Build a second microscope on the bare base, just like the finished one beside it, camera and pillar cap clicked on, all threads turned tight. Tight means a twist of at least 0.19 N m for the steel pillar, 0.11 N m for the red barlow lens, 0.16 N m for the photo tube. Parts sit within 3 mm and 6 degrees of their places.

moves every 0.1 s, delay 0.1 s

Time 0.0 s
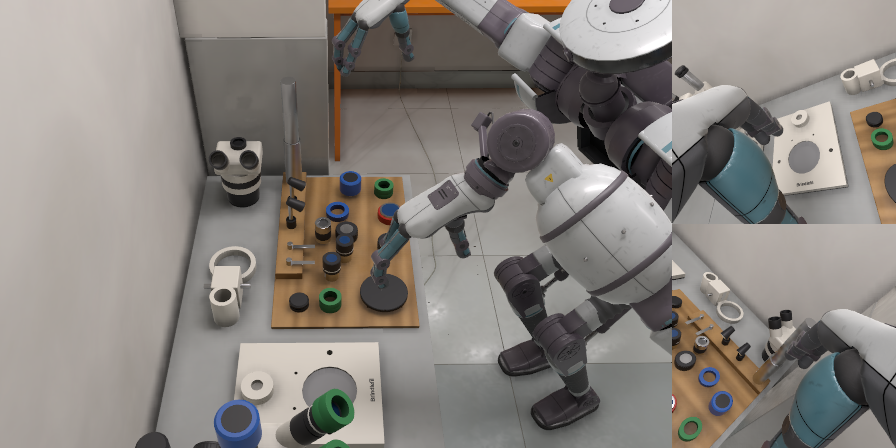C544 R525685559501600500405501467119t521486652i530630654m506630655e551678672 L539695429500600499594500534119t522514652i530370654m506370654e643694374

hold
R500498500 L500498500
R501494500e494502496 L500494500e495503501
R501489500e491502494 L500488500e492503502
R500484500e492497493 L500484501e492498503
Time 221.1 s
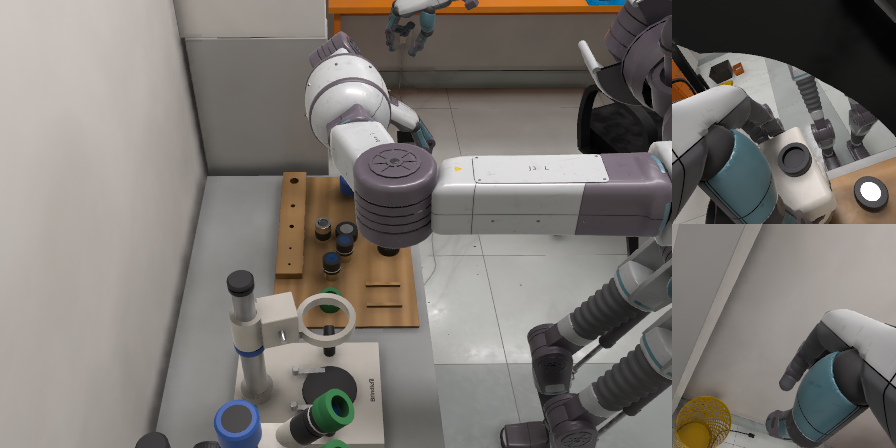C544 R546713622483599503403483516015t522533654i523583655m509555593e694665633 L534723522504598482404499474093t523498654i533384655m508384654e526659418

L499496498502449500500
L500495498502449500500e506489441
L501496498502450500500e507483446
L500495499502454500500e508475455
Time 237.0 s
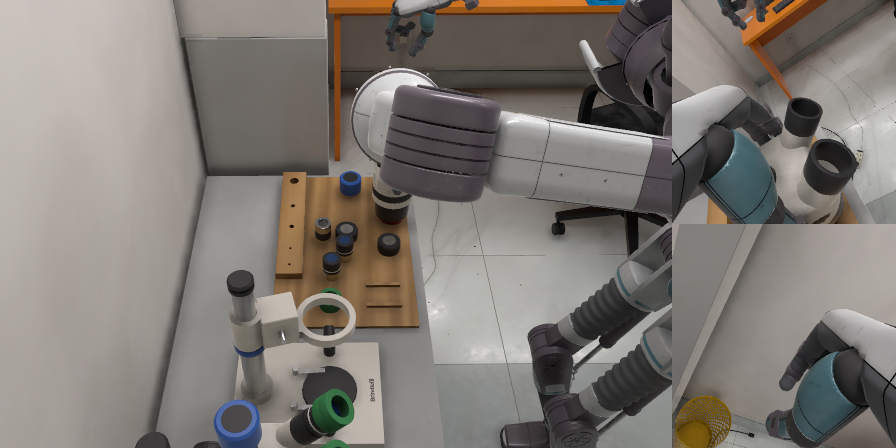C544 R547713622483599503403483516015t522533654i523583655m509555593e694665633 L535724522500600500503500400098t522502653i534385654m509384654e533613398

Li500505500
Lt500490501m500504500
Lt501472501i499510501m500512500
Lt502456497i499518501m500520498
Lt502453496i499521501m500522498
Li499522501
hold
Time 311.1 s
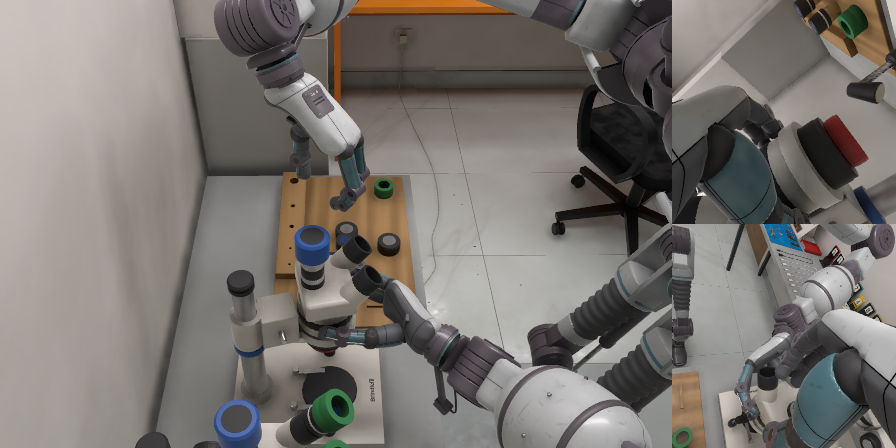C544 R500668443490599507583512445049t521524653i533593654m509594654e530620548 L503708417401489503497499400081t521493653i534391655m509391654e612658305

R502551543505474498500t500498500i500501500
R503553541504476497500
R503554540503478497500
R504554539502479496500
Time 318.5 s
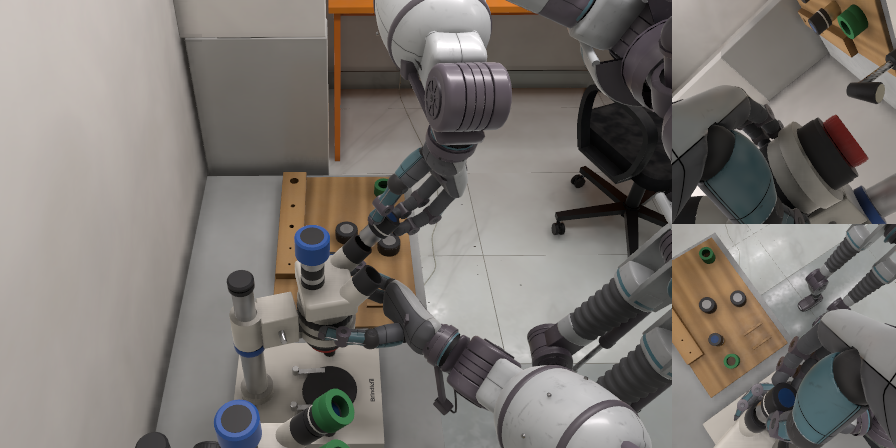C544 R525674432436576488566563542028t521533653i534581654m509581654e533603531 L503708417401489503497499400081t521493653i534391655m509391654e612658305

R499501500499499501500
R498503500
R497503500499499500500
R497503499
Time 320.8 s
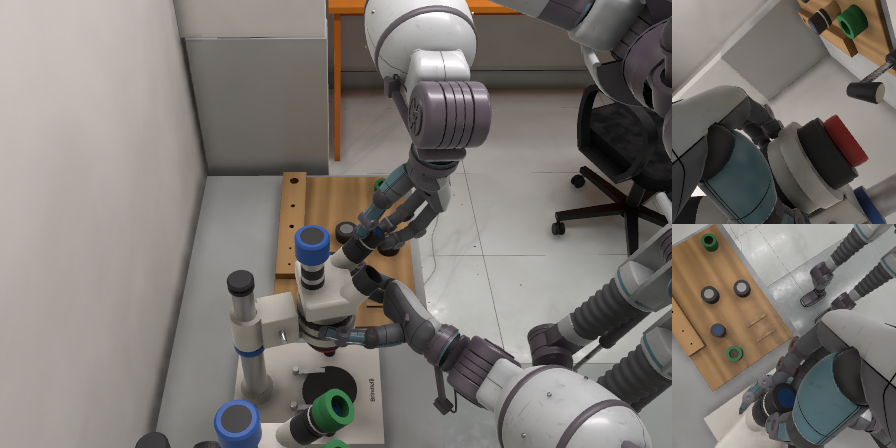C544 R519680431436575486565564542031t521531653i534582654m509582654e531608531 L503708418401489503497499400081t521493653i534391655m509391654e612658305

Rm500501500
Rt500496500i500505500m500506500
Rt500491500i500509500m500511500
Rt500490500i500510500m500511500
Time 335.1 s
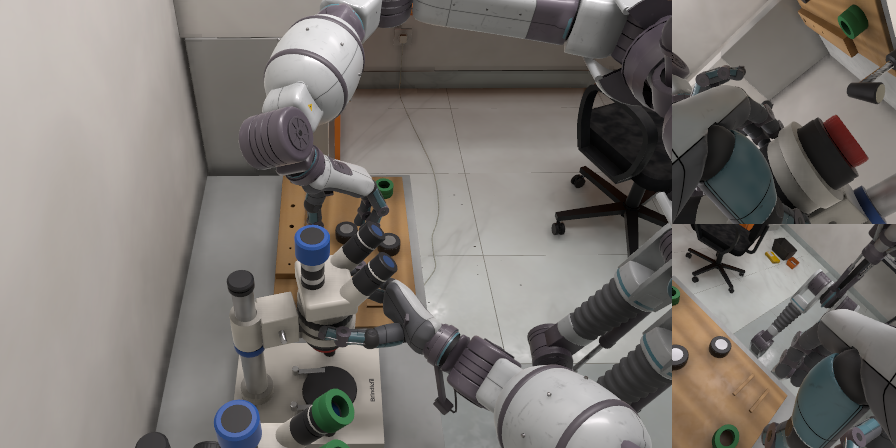C544 R505714460500600499596501528056t522520653i534596655m509597655e526644547 L503708417401489503497500400081t521493653i534391655m509391655e612658305

R489563499
R493559498
R496553498
R498541499
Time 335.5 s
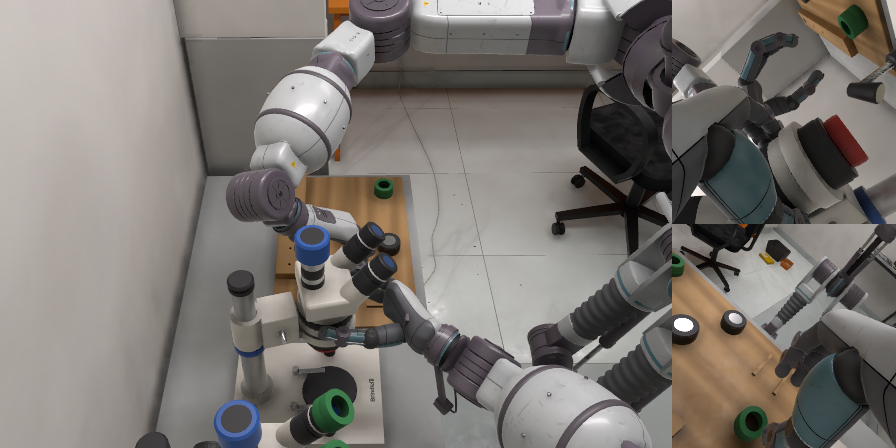C544 R502738460502600500596498526056t522520653i534596655m509597655e525658542 L503708417401489503497500400081t521492653i534391655m509391655e612658305

R499529499
R499514499
hold
R500499500
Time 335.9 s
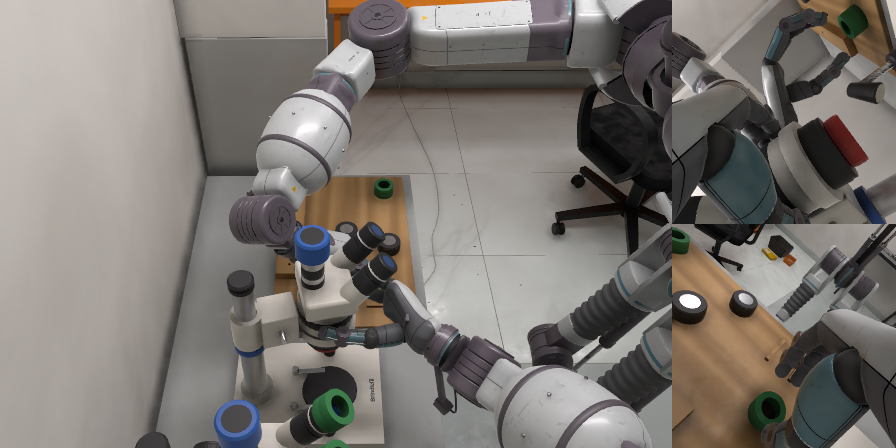C544 R502746460501600500596499527056t522520653i534596655m509597655e526662541 L503708417401489503497500400081t521493653i534391655m509391655e612658305

hold
R500501500
R500506500
R501512500
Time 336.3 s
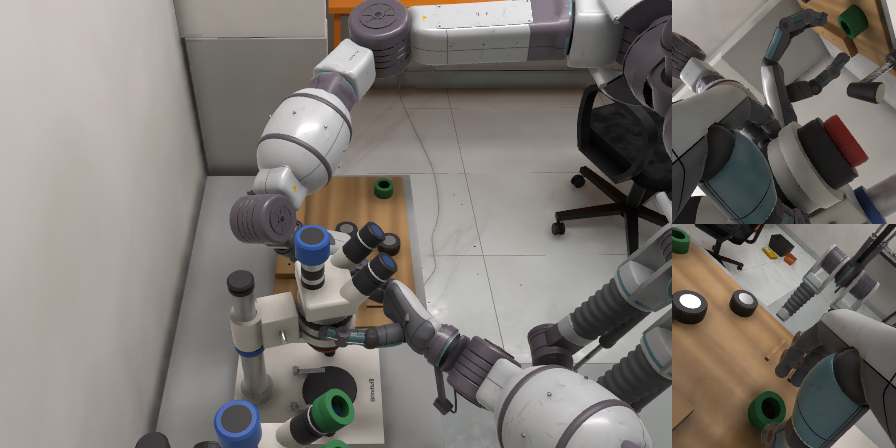C544 R502747460501600500596499527056t522520653i534596655m509597655e526662541 L503708417401489503497500400081t521493653i534391655m509391655e612658305

R501516500
R500517500
R499515500
R500511500
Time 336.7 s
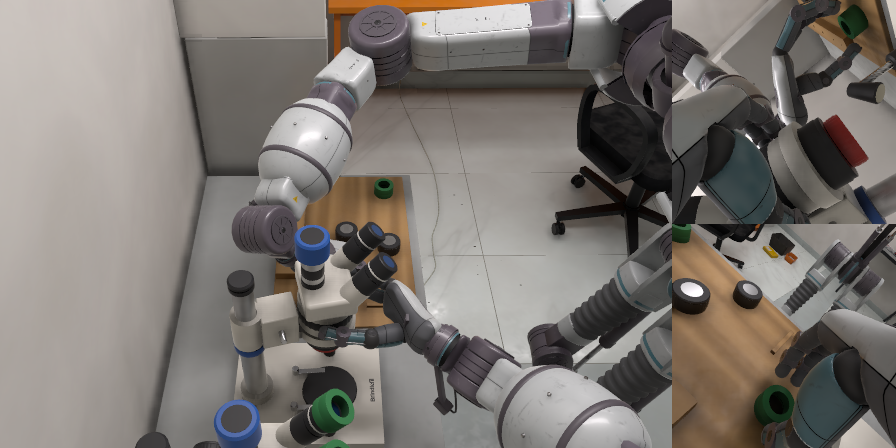C544 R502753460501600500596499526056t522520653i534596655m509597655e526666540 L503708417401489503497500400081t521493653i534391655m509391655e612658305

R500506500
hold
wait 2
Rt500504500i500496500m500496500
Rt500506500i500495500m500495500
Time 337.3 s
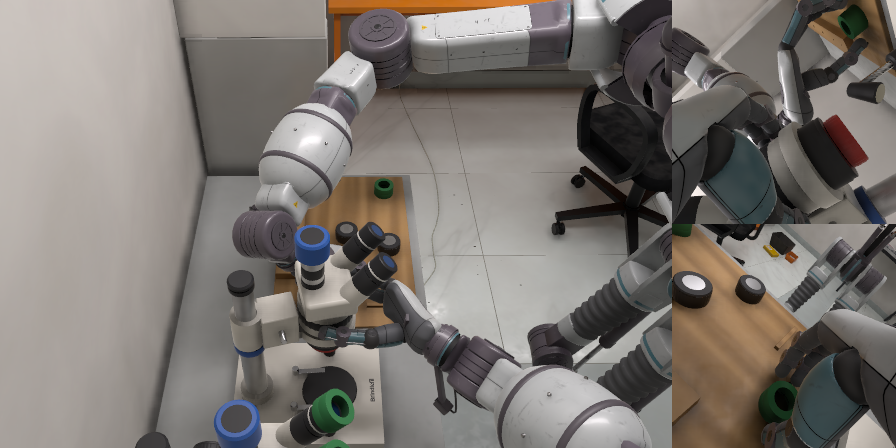C544 R502755460501600500596499527056t522520653i534596655m509597655e526667540 L503708417401489503497500400081t521493653i534391655m509391655e612658305

Ri500495500m500495500
Rt500504500i500494500m500495500
Rt500504500i500494500m500495500
Ri500494500m500495500
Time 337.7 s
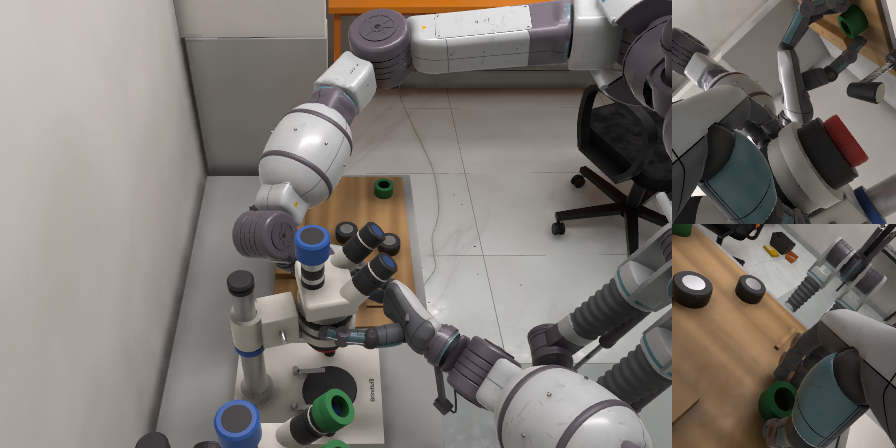C544 R502755460501600500596499527044t522526653i534589655m509590655e526667540 L503708417401489503497500400081t521493653i534391655m509391655e612658305

Rt499504500i500494500m500495500
Rt499504500i500498500m500495500
Rt500499500i499500500m500495500
Rt500502499i499498499m500499499
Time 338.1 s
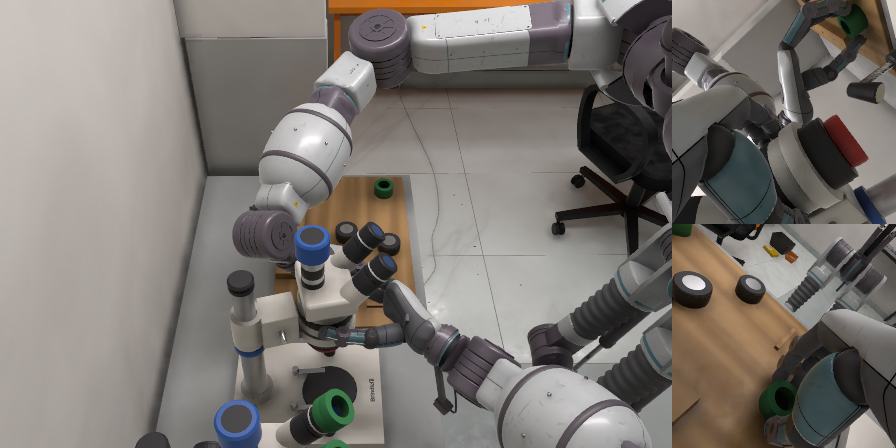C544 R502755460501600500596499527037t521528654i534585655m509585655e526667540 L503708417401489503497500400081t521493653i534391655m509391655e612658305

Rt501507499i499495499m500498499
Rt501511498i500494499m500498499
Rm500497499
Rm500496499
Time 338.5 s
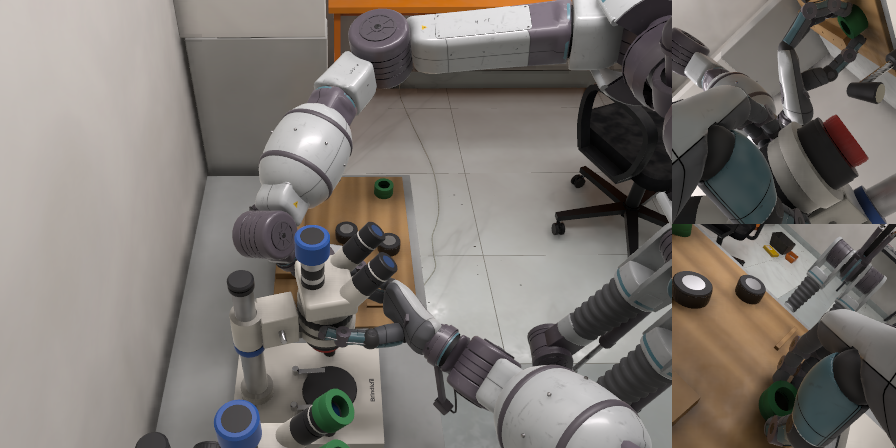C544 R502755460501600500596499527036t521528653i534584655m509584655e526667540 L503708417401489503497500400081t521493653i534391655m509391655e612658305

Ri499494499
hold
Rt500510499
R500495500t501510498
R500487500
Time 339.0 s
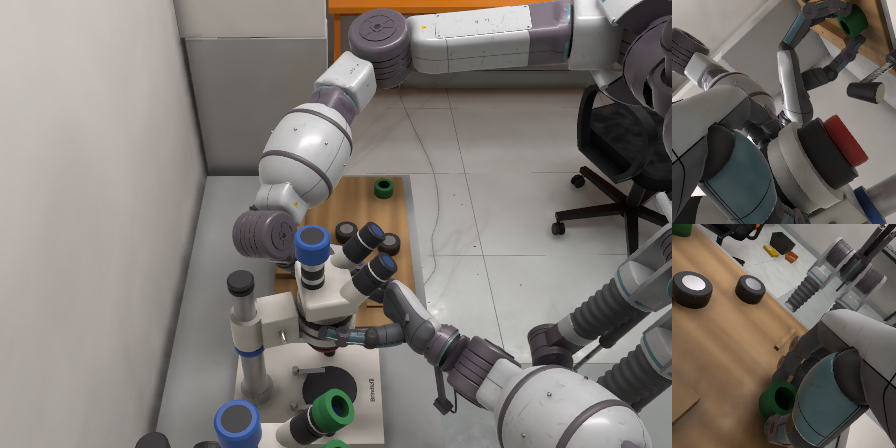C544 R502754460501600500596499527035t521529653i534584655m509584655e526666540 L503708417401489503497500400081t521493653i534391655m509391655e612658305

R501476501500500502500t501511498e498482506
R504465502500499504500i499493498m500495498
R509455503500499506500
R515448503500498507500
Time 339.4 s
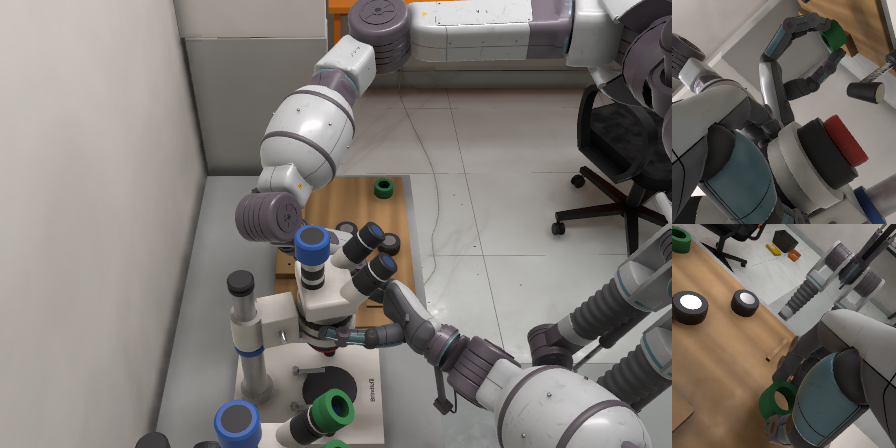C544 R504741461495600500596505527035t521529653i534584655m509584654e526657544 L503708417401489503497500400081t521492653i534391655m509391655e612658305

R520445503499497508500t501512498
R525444501499497509500t501513498
R529446498499497510500
R532448493500497511500e505460508
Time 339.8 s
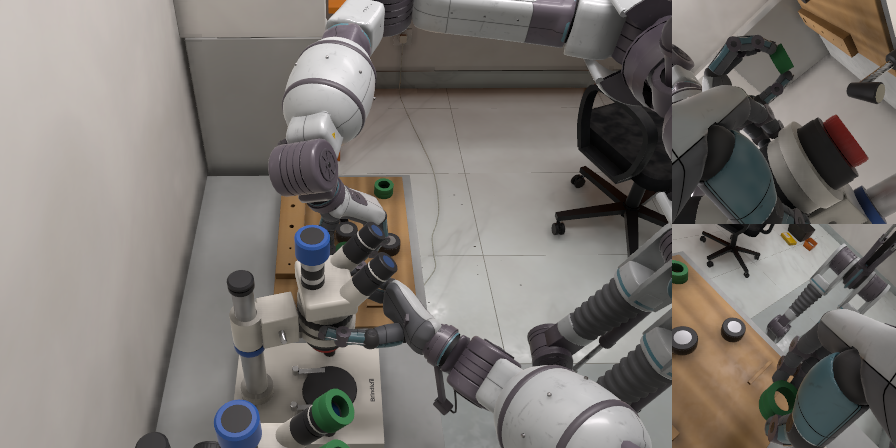C544 R513718461481598498593519531035t521529653i534584655m509584654e527642553 L503708418401489503497500400081t521493653i534391655m509391655e612658305

R533450488500496511500e504461500
R533451483499496511500e504461494
R531454478499496511500e503464486
R529454473499497511500e503464478
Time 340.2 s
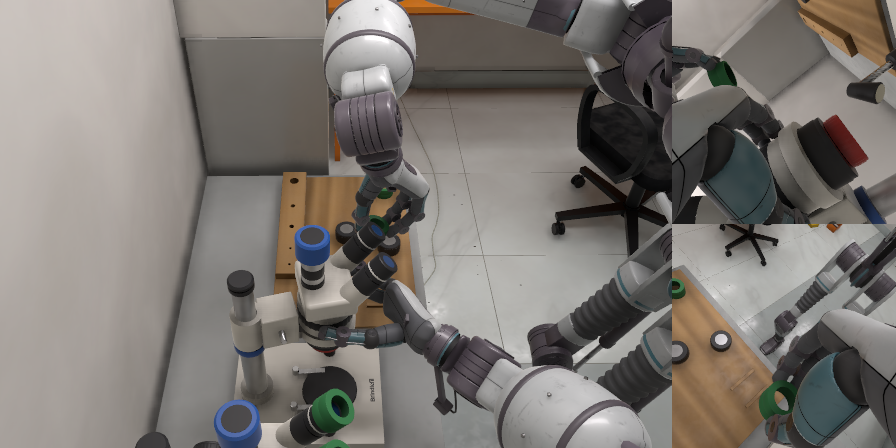C544 R525697455464593496587535536035t521529653i534584655m509584654e529625551 L503708418401489503497500400081t521493653i534391655m509391655e612658305

R527457467499497511500e503465471
R523458463499496511500e504465466
R519462459499496511500e505467460
R514464455498497511500e507467457
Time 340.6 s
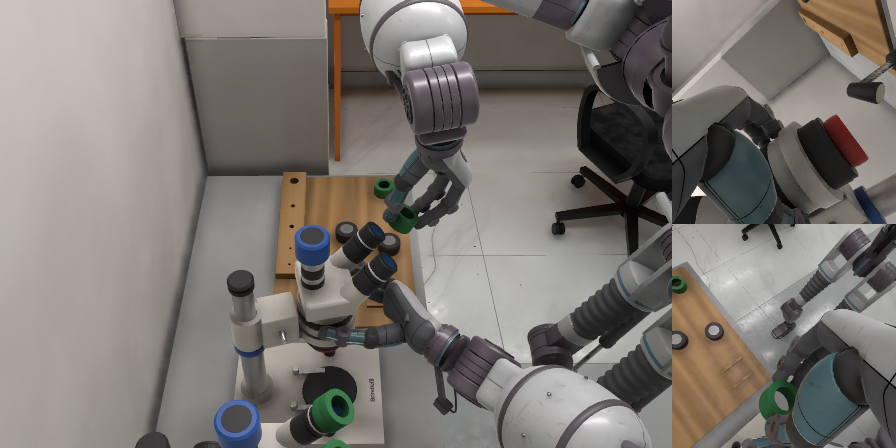C544 R534679440450586492578549539035t521529653i534584655m509584654e531611537 L503708417401489503497500400081t521493653i534391655m509391655e612658305

R507470453498497510500
R500477453498497510500
R493487459499497509500
R488499471499498506500
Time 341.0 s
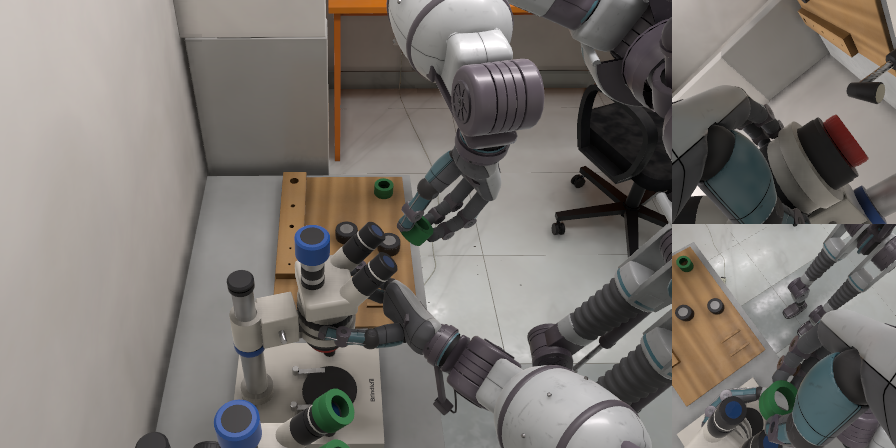C544 R535669421439578489569560541035t521529653i534584655m509584654e534602519 L503708417401489503497500400081t521492653i534391655m509391655e612658305

R485508483499498503500
R486511493
R491510498
R496505500
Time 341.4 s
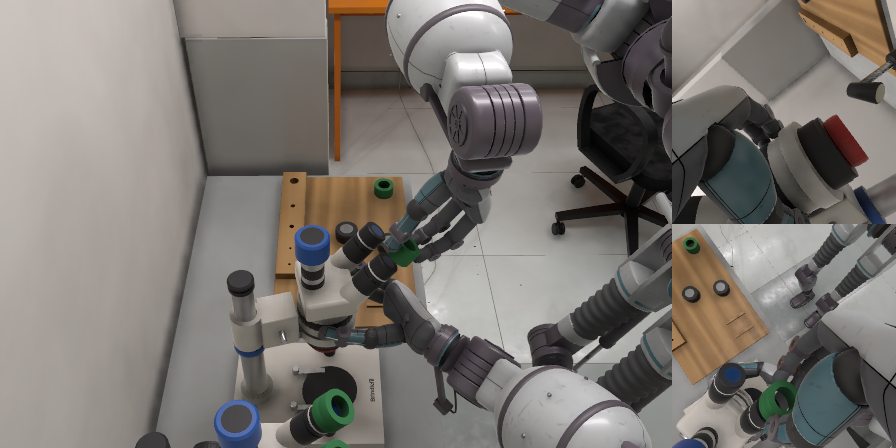C544 R529673416437577487567562542035t521529653i534584655m509584654e533604515 L503708418401489503497500400081t521493653i534391655m509391655e612658305

hold
R500500500
hold
R501502500499500503500
R502504501498500508500
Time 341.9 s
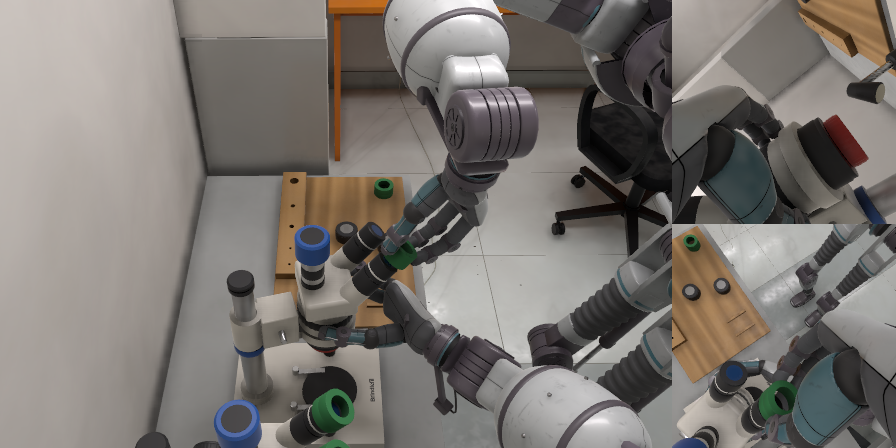C544 R529673416437576487566562542035t521529653i534584655m509584654e533604515 L503708417401489503497500400081t521493653i534391655m509391655e612658305

R503506501498500512500
R504507501497500513500
R502506500498500510500
R499505500499500505500
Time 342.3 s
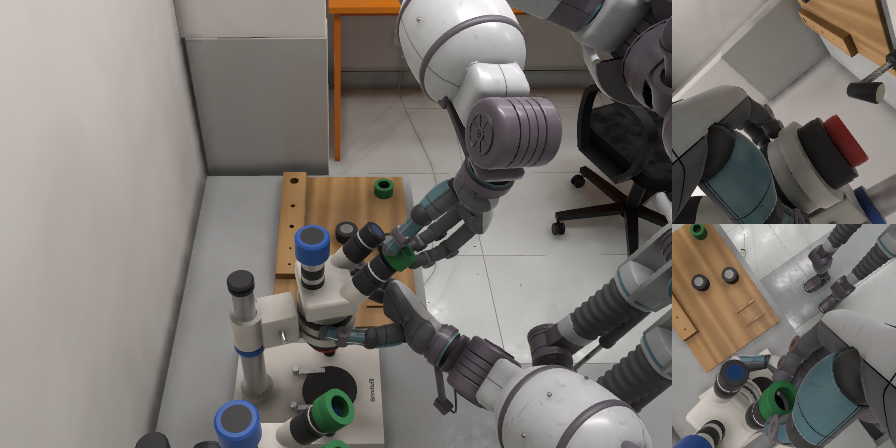C544 R530675416425564484555574539035t521529653i534584655m509584654e535600514 L503708417401489503497500400081t521492653i534391655m509391655e612658305

R497503500
R497501500
R497499499
R498498499
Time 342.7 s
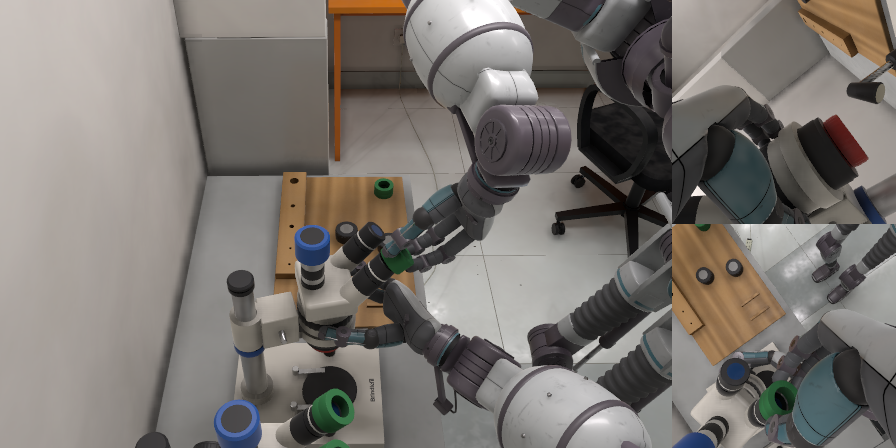C544 R529676416423562484553575539035t521529653i534584655m509584654e535601514 L503708417401489503497500400081t521493653i534391655m509391655e612658305

R497498499500500498500
R496498499501500493500
R495498499502500490500
R495498499503500488500
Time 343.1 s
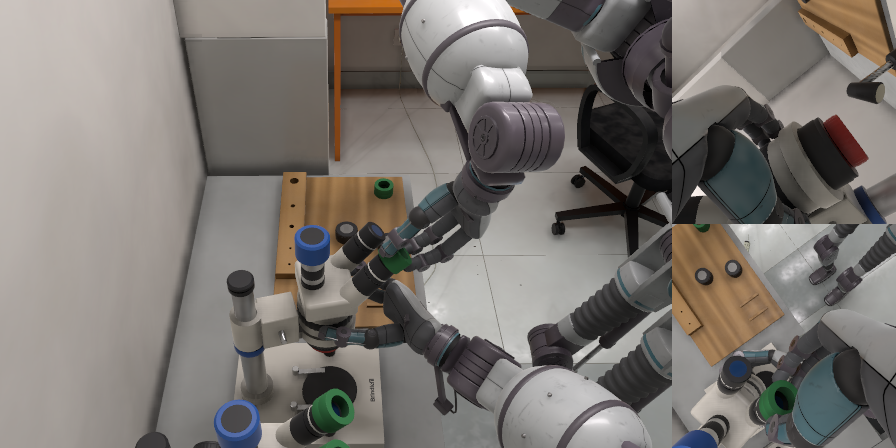C544 R528675416428567485558571540035t521529653i534584655m509584654e534603515 L503708417401489503497500400081t521493653i534391655m509391655e612658305

R497500499502500491500t502512498
R498502499501500495500
hold
hold
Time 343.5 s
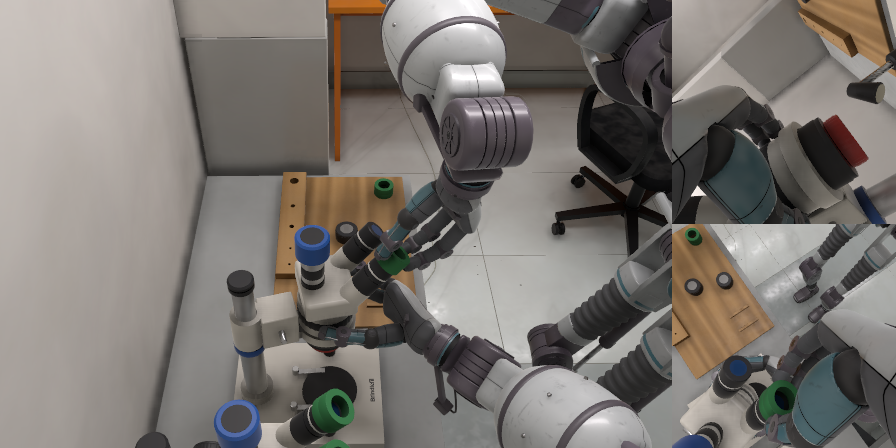C544 R527676415435575487565563541035t522529654i534584655m509584654e533605515 L503708417401489503497500400081t521492653i534391655m509391655e612658305

R500500500500500501500
hold
hold
R499502500
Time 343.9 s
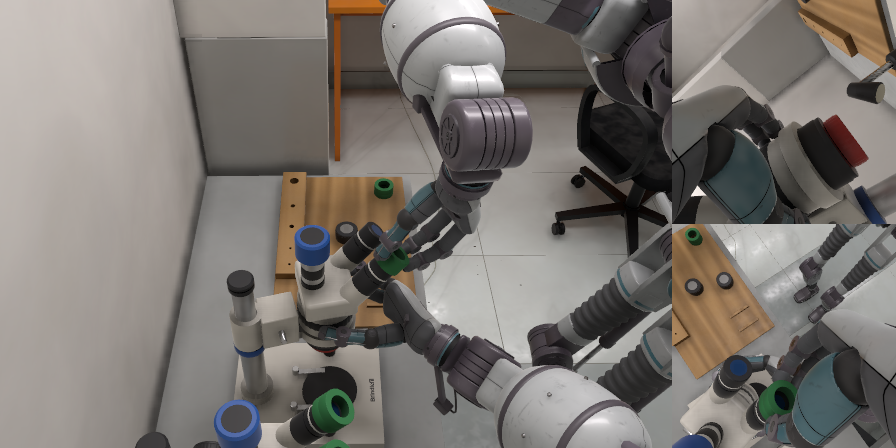C544 R527676415435575487565564541035t522529654i534584655m509584654e533605515 L503708417401489503497500400081t521493653i534391655m509391655e612658305

R498503499
R497504499
R497503499
hold
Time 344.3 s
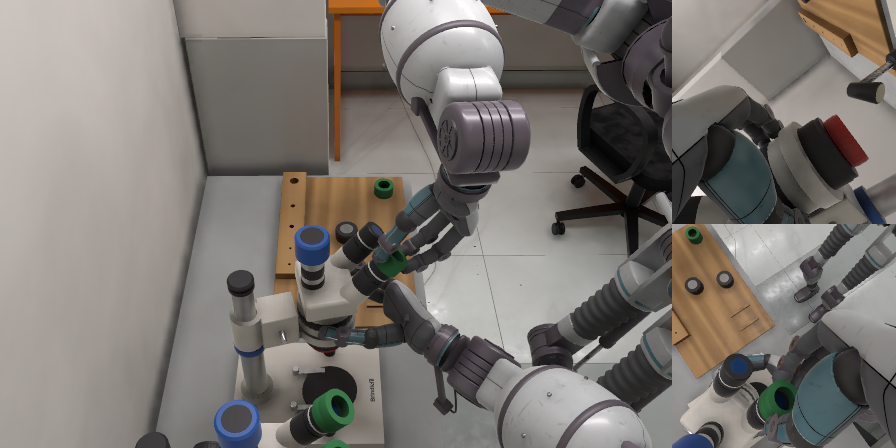C544 R526677415435575487565564541035t522529654i534584655m509584654e532606514 L503708417401489503497500400081t521492653i534391655m509391655e612658305

R499501500
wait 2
Rt501510498i499494499m500497499
Rt500503500i500498500m500499500
Rt500499500i500501500m500501500
hold
Rt500499500i500501500m500501500
Ri500501500m500501500
Rt500497500i500503500m500503500
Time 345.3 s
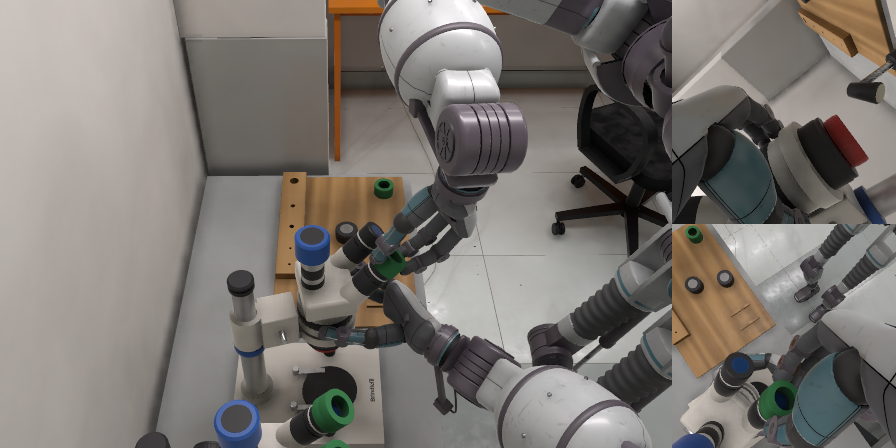C544 R526677415435575487565564541039t521527654i534586655m509586654e532606514 L503708417401489503497500400081t521493653i534391655m509391655e612658305

Rt500494500i500508500m500508500
Rt500492500i499511500m500511500
hold
Rt500497499m500504500
Ri500501499
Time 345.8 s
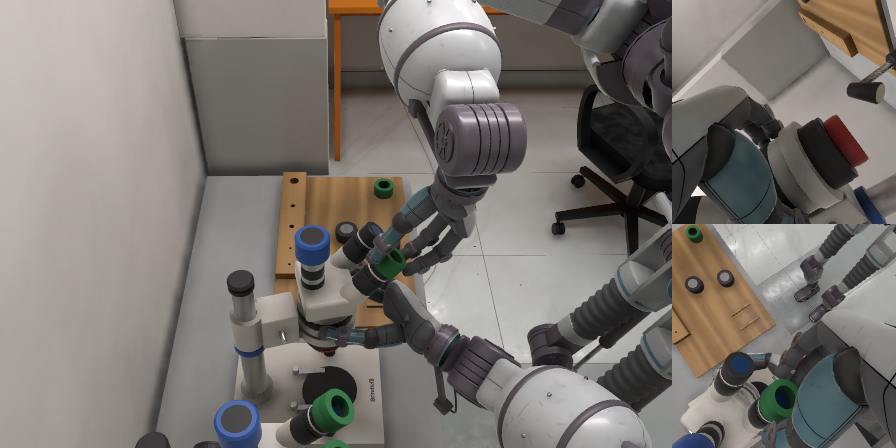C544 R525677415435575487565564541057t521519654i533597655m509597654e532606514 L503708417401489503497500400081t521493653i534391655m509391655e612658305

hold
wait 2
R506493501
R512487503e505487503
R516485510e505486508
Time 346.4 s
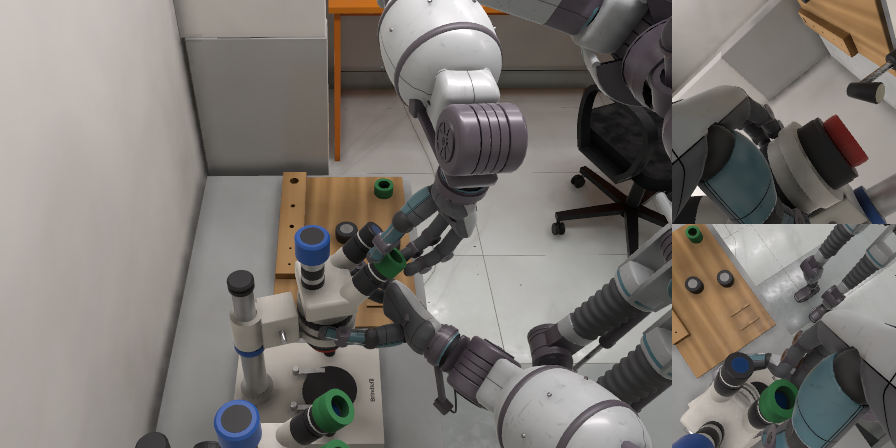C544 R527676415435575487565564541058t521519653i533597654m509597654e533604515 L503708417401489503497500400081t521492653i534391655m509391655e612658305

R515490519500500499500
R511500535501499496500
R506511548503497493500
R502518556503496492500
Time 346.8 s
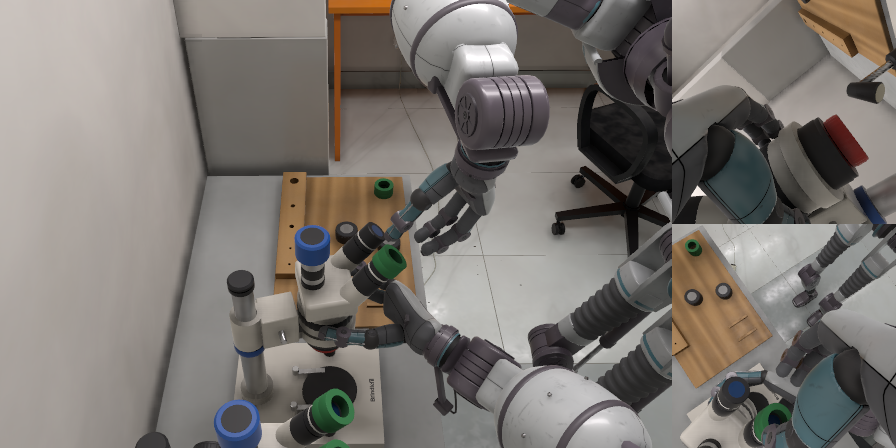C544 R533673426437577486566562543058t521519653i533597654m509597654e533604527 L503708417401489503497500400081t521492653i534391655m509391655e612658305

R500523558503497491500
R498526559504497491500
R497527558504496491500e502522554
R497528557504496491500e505521552
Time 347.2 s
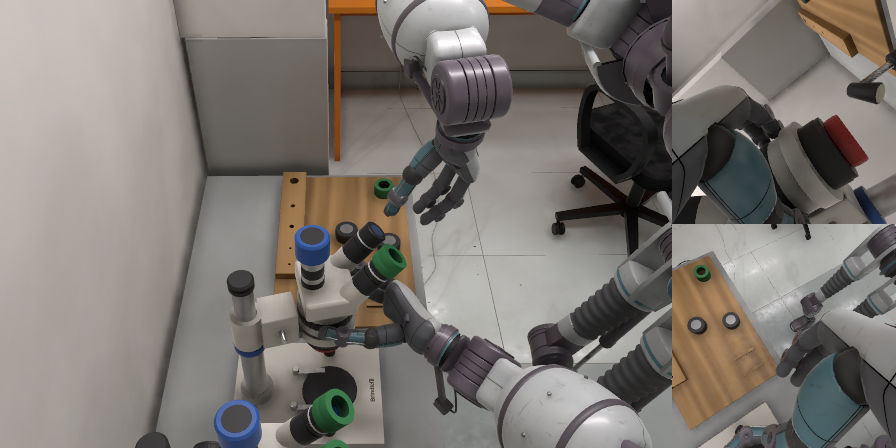C544 R533683449448584486570552549058t521519653i533597654m509597654e532613550 L503708417401489503497500400081t521493653i534391655m509391655e612658305

R497529557504497490500e508521551
R496530557504497490500
R495529556504496491500
R496531556505496491500
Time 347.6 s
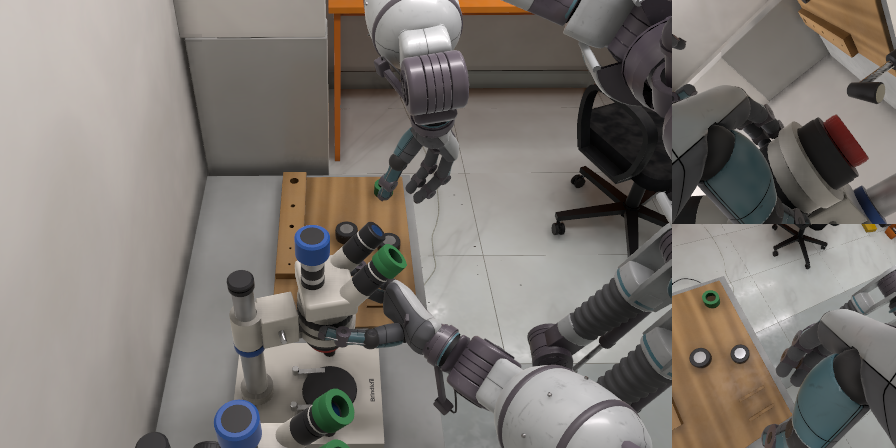C544 R533695473460591488573540555058t521519653i533597654m509597654e536622571 L503708417401489503497499400081t521493653i534391655m509391655e612658305

R497530555505496491500
R497531555505497491500e518520542
R497532555504497491500e520518539
R497532555504496490500e520519535
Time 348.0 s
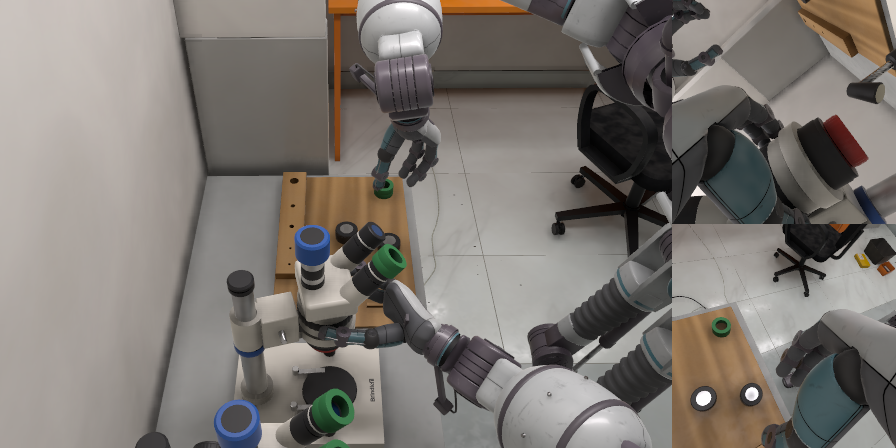C544 R532708496473596491574527561058t521519653i533597654m509597654e544631589 L503708417401489503497500400081t521492653i534391655m509391655e612658305

R497532554505496490500e520519533
R497532554505496491500e520518529
R498533553505496491500e519507525
R499536553504497491500e518501521
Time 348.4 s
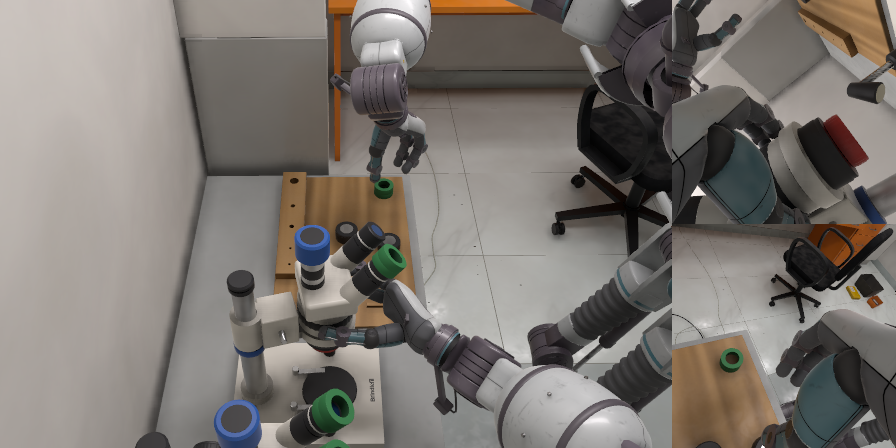C544 R532722519487599495573513567058t521519653i533597654m509597654e553638602 L503708417401489503497499400081t521493653i534391655m509391655e612658305

R499536550504497491500e516504519 Lt503473498m498513499
R499537544504497493500e513513516
R500537534503498495500e508517510
R500531520502499498500
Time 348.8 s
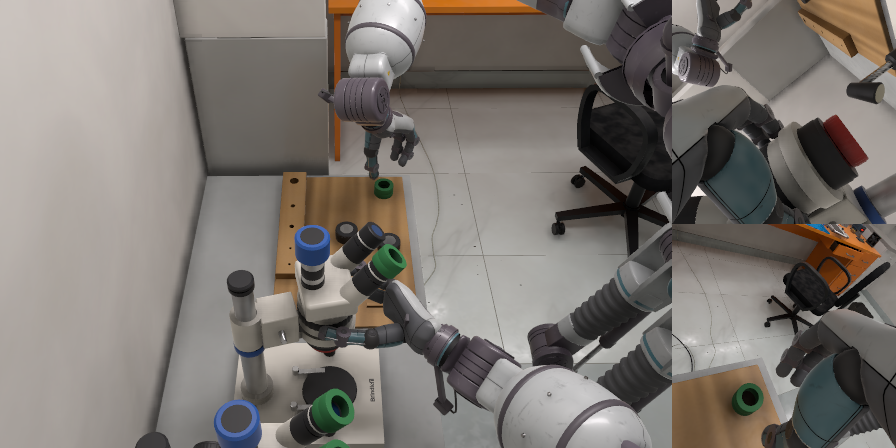C544 R533737539500600499571501570058t521519653i533597654m509597654e558642609 L503708417401489503497499400081t521493653i533391655m508391655e612658305

R500523507
R500513501
hold
R500500499
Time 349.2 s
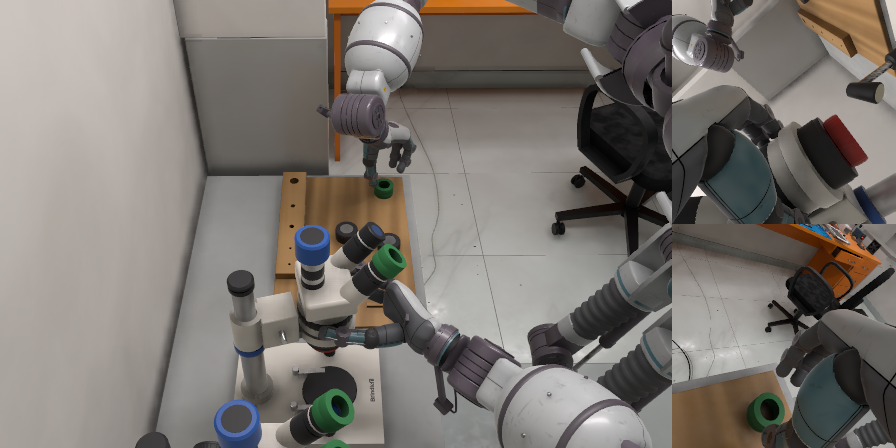C544 R533746542501600500571499571058t521519653i533597654m509597654e558645609 L503708417401489503497499400081t521492653i533391655m508391655e612658305

hold
R500501500
R499506500
R499512500
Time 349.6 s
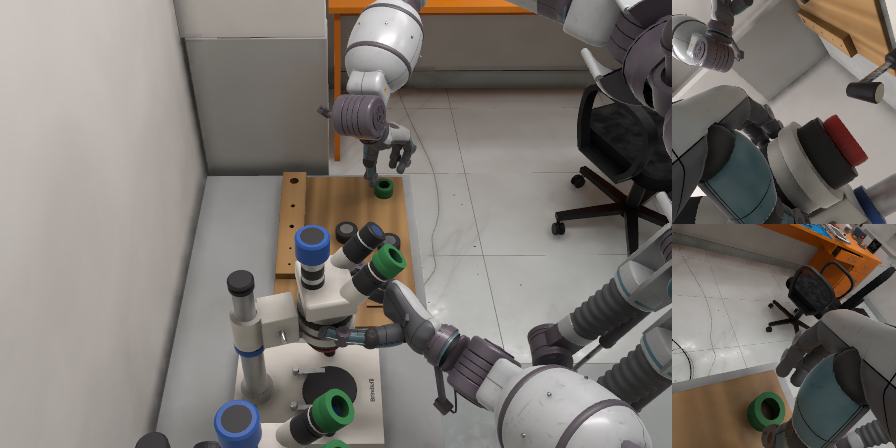C544 R533746542501600500571499571058t521519653i533597654m509597654e558646609 L503708417401489503497499400081t521493653i533391655m508391655e612658305

R500517499
R500517500
R500515500
R500511500
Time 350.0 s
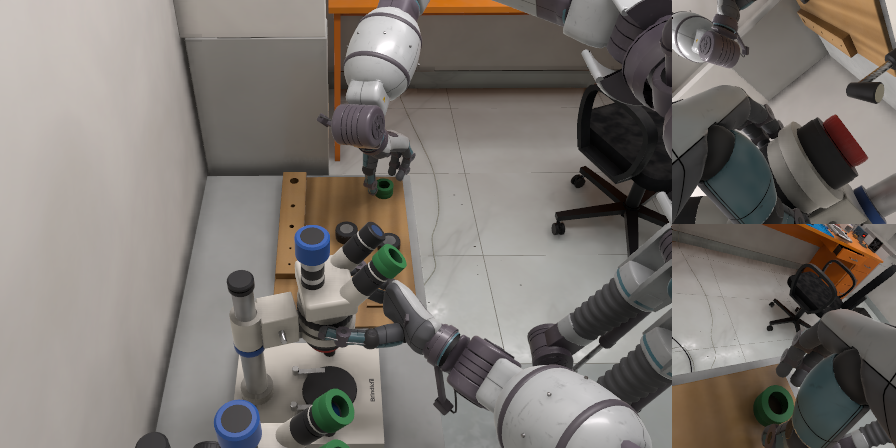C544 R533752542501600500571499571058t521519653i533597654m509597654e557649608 L503708417401489503497499400081t521493653i533391655m508391655e612658305

R500506500
Lt501473498m500513499
hold
hold
Rt500504500i500498500m500497500
